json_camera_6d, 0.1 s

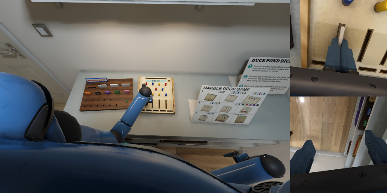R 479 376 647, 0 50 87, -31 -83 47, 94. L 4 46 921, 1 31 95, 100 3 -2, 5. Base. Camera 876, 0 -50 -87
{"right": {"position": [0.479, 0.376, 0.647], "rotation": [-0.952, 0.264, -0.154, -0.305, -0.826, 0.474], "gripper": 0.094}, "left": {"position": [0.004, 0.046, 0.921], "rotation": [0.040, -0.950, 0.309, 0.999, 0.035, -0.023], "gripper": 0.005}, "base": [0.000, 0.000, 0.000]}

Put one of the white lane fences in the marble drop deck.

{"right": {"position": [0.479, 0.377, 0.647], "rotation": [-0.952, 0.264, -0.154, -0.305, -0.826, 0.474], "gripper": 0.094}, "left": {"position": [0.005, 0.049, 0.926], "rotation": [0.040, -0.951, 0.308, 0.999, 0.034, -0.023], "gripper": 0.000}, "base": [0.000, 0.000, 0.000]}
